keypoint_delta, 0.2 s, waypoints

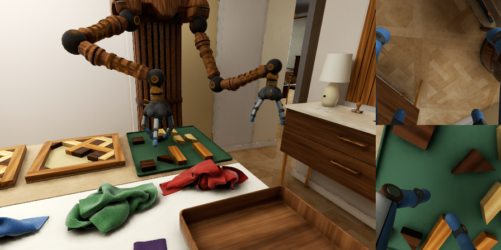R -143 394 996, 0 100 0, 100 0 3, 44, tips 0 -32 179, 146 0 158, 0 31 178, -143 0 160. L 464 349 1192, 0 100 0, -90 0 -43, 195, tips 0 110 179, 110 0 179, 0 -110 179, -110 0 179. Base. Camera 466, 0 32 95, 100 -1 0

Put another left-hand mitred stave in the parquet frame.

R590500560497500487503500513t500501500i499500501m500500500r497500497 L500499500500501500500501500 B501501500
